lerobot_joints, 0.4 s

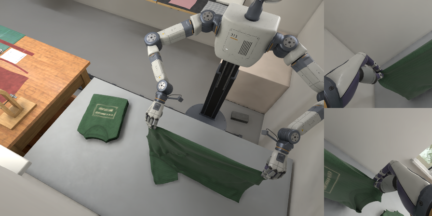R joints 63 49 -78 93 17 -42 68, 703 -239 313, 42 3 -91, 90 7 43, 1, tips 13 37 125, 21 52 126, 2 53 126, -13 49 122, -28 49 109. L joints 62 63 -77 92 23 -31 64, 682 364 313, 42 -1 -91, -91 1 -42, 0, tips 17 -38 125, 22 -52 126, 9 -52 126, -13 -47 122, -28 -49 109. Torso joints 892. Base. Camera 1159 -1 1299, -50 -22 -84, -45 89 4
{"right_j1.pos": 63.4, "right_j2.pos": 49.4, "right_j3.pos": -77.6, "right_j4.pos": 93.3, "right_j5.pos": 17.0, "right_j6.pos": -41.9, "right_j7.pos": 67.6, "right_grip.pos": 1, "right_thumb_x.pos": 12.9, "right_thumb_y.pos": 36.7, "right_thumb_z.pos": 124.7, "right_index_x.pos": 20.9, "right_index_y.pos": 52.3, "right_index_z.pos": 126.2, "right_middle_x.pos": 1.6, "right_middle_y.pos": 52.7, "right_middle_z.pos": 126.4, "right_ring_x.pos": -12.8, "right_ring_y.pos": 48.8, "right_ring_z.pos": 122.3, "right_little_x.pos": -27.6, "right_little_y.pos": 48.6, "right_little_z.pos": 109.5, "left_j1.pos": 61.9, "left_j2.pos": 63.0, "left_j3.pos": -77.1, "left_j4.pos": 92.4, "left_j5.pos": 22.8, "left_j6.pos": -31.1, "left_j7.pos": 64.3, "left_grip.pos": 0, "left_thumb_x.pos": 17.3, "left_thumb_y.pos": -37.8, "left_thumb_z.pos": 125.2, "left_index_x.pos": 21.6, "left_index_y.pos": -51.8, "left_index_z.pos": 126.1, "left_middle_x.pos": 8.6, "left_middle_y.pos": -51.6, "left_middle_z.pos": 126.1, "left_ring_x.pos": -12.6, "left_ring_y.pos": -46.9, "left_ring_z.pos": 121.5, "left_little_x.pos": -27.9, "left_little_y.pos": -49.2, "left_little_z.pos": 109.1, "t1.pos": 891.5, "forward.pos": 0.0, "left.pos": 0.0, "turn_left.pos": 0.0}

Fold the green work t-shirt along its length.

{"right_j1.pos": 62.4, "right_j2.pos": 50.8, "right_j3.pos": -78.8, "right_j4.pos": 95.8, "right_j5.pos": 15.0, "right_j6.pos": -42.7, "right_j7.pos": 70.1, "right_grip.pos": 0, "right_thumb_x.pos": 21.1, "right_thumb_y.pos": 79.3, "right_thumb_z.pos": 100.3, "right_index_x.pos": 18.2, "right_index_y.pos": 26.9, "right_index_z.pos": 113.9, "right_middle_x.pos": 4.5, "right_middle_y.pos": 39.6, "right_middle_z.pos": 119.1, "right_ring_x.pos": -12.2, "right_ring_y.pos": 47.2, "right_ring_z.pos": 121.1, "right_little_x.pos": -27.6, "right_little_y.pos": 48.6, "right_little_z.pos": 109.5, "left_j1.pos": 59.8, "left_j2.pos": 64.4, "left_j3.pos": -76.7, "left_j4.pos": 94.9, "left_j5.pos": 20.5, "left_j6.pos": -31.7, "left_j7.pos": 66.4, "left_grip.pos": 0, "left_thumb_x.pos": 21.2, "left_thumb_y.pos": -80.7, "left_thumb_z.pos": 100.4, "left_index_x.pos": 18.1, "left_index_y.pos": -24.9, "left_index_z.pos": 112.1, "left_middle_x.pos": 4.7, "left_middle_y.pos": -37.9, "left_middle_z.pos": 118.4, "left_ring_x.pos": -12.6, "left_ring_y.pos": -46.9, "left_ring_z.pos": 121.1, "left_little_x.pos": -27.9, "left_little_y.pos": -49.2, "left_little_z.pos": 109.1, "t1.pos": 892.1, "forward.pos": -0.1, "left.pos": 0.1, "turn_left.pos": 0.0}
